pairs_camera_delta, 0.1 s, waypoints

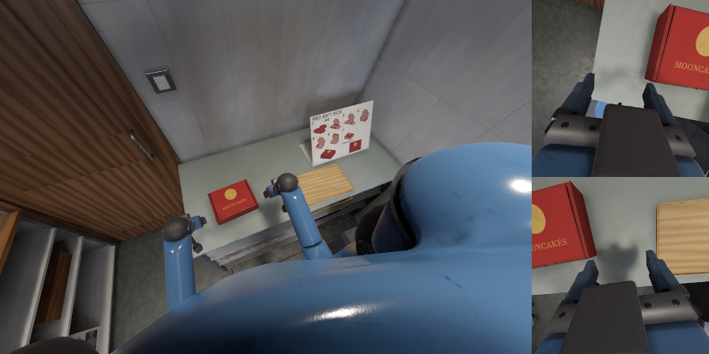R 39 69 841, -16 21 96, 91 -35 23, 80. L -306 205 754, -16 21 96, 91 -35 23, 80. Base. Camera 897, 0 -54 -84

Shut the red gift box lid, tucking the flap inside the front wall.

done
